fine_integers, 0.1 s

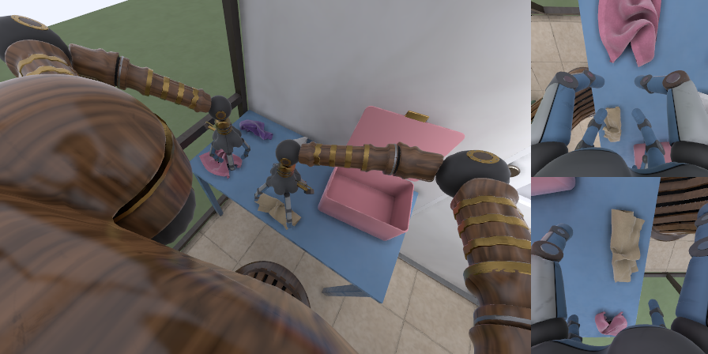R 435 202 942, -1 0 -100, -71 71 1, 195, tips 0 -111 178, 144 0 159, 0 109 179, -145 0 157. L 450 490 969, 0 0 -100, 70 71 0, 80, tips 0 50 179, 49 0 179, 0 -50 178, -50 0 179. Base. Head 35 58. Camera 93 45 1684, 43 30 -85, 57 -82 0
43519,20156,94178,11977,-28921,-136,19540,0,-11139,17832,14441,39,15878,1,10899,17909,-14527,-17,15749,44981,48958,96916,-11966,-29042,-7,7980,0,4983,17894,4931,-11,17857,11,-4957,17843,-4982,1,17853,0,0,0,6125,10118

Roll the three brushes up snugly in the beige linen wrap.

43515,20240,94006,11657,-29038,-129,18479,0,-9916,17936,14590,40,15810,1,10198,17909,-14530,-19,15757,44985,48944,96919,-11967,-29043,-5,7991,0,4961,17890,4944,-11,17850,11,-4939,17837,-4964,1,17837,11,-3,1,6107,10119
